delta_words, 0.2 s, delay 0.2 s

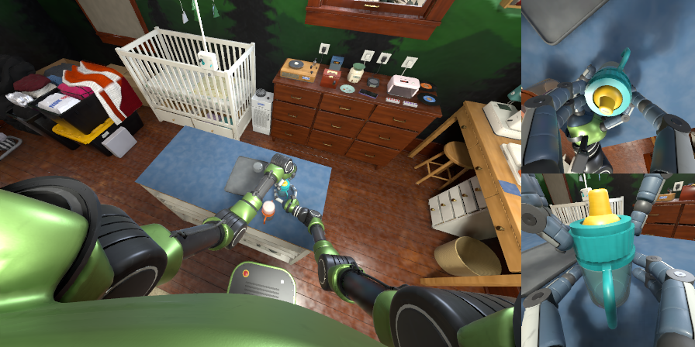R 130 894 468, -28 18 94, 96 0 28, 69, tips 0 -44 146, 12 41 147, -12 43 147. L 128 835 471, -7 100 -5, 79 9 61, 60, tips 0 40 146, 12 -38 147, -12 -37 146. Base. Camera 944, 0 84 54, 100 0 0

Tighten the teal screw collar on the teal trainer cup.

R right 0 tipaway 0 close 22t500506499i500492500m500492500 L right 0 close 19t500466490i500525494m500525494
